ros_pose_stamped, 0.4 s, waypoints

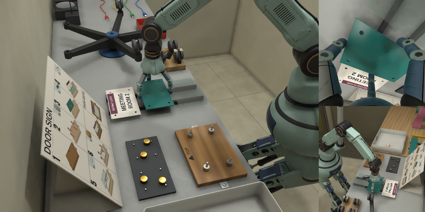R 522 45 41, 0 0 -100, -43 90 0, 122, tips 0 -68 148, 61 33 147, -61 33 147. Base. Camera 330 965 724, 14 -76 -64, -98 -19 1
pose: {position: {x: 0.5219, y: 0.0451, z: 0.0411}, orientation: {x: 0.222, y: -0.975, z: 0.000, w: 0.002}}
gripper: {position: 0.1221}
thumb: {thumb_x: 0.0000, thumb_y: -0.0685, thumb_z: 0.1476}
index: {index_x: 0.0608, index_y: 0.0333, index_z: 0.1471}
middle: {middle_x: -0.0608, middle_y: 0.0332, middle_z: 0.1471}
base: {forward: 0.0000, left: 0.0000, turn_left: 0.000}

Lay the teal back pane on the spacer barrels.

pose: {position: {x: 0.4719, y: 0.0992, z: 0.0809}, orientation: {x: 0.223, y: -0.975, z: 0.000, w: 0.003}}
gripper: {position: 0.1072}
thumb: {thumb_x: 0.0000, thumb_y: -0.0661, thumb_z: 0.1480}
index: {index_x: 0.0512, index_y: 0.0301, index_z: 0.1484}
middle: {middle_x: -0.0518, middle_y: 0.0299, middle_z: 0.1486}
base: {forward: -0.0002, left: 0.0001, turn_left: 0.000}
